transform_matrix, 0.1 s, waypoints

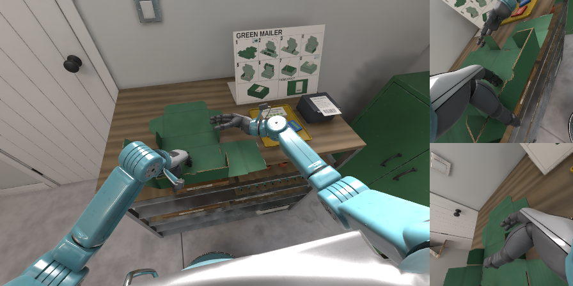R 569 -105 77, 0 100 -1, 89 0 -45, 84, tips 15 -3 124, 21 96 125, 4 96 125. L 407 41 22, -12 1 -99, -86 50 11, 89, tips 15 6 124, 21 -97 126, 5 -99 124. Base. Camera 123 -15 546, 60 -12 -79, -20 -98 0
right matrix: 0.454 0.891 -0.001 0.569 0.011 -0.004 1.000 -0.105 0.891 -0.454 -0.011 0.077; gripper: 0.084; thumb: 0.015 -0.003 0.124; index: 0.021 0.096 0.125; middle: 0.004 0.096 0.125
left matrix: -0.494 -0.861 -0.119 0.407 -0.868 0.496 0.015 0.041 0.046 0.110 -0.993 0.022; gripper: 0.089; thumb: 0.015 0.006 0.124; index: 0.021 -0.097 0.126; middle: 0.005 -0.099 0.124
base: 0.000 0.000 0.000

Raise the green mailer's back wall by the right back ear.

right matrix: 0.448 0.894 -0.005 0.566 0.018 -0.004 1.000 -0.105 0.894 -0.448 -0.018 0.064
left matrix: -0.501 -0.852 -0.153 0.403 -0.864 0.503 0.029 0.043 0.052 0.147 -0.988 0.009; gripper: 0.072; thumb: 0.015 0.000 0.126; index: 0.021 -0.095 0.126; middle: 0.004 -0.098 0.125
